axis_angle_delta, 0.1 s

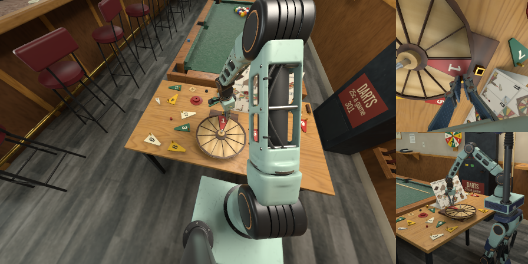R 535 94 87, 13 -21 -97, 85 53 0, 9. Base. Camera -14 151 750, 50 12 -86, 24 -97 0

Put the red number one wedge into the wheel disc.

position: 0.0 0.0 0.0; gripper: 2.6
base: 0.0 0.0 0.0
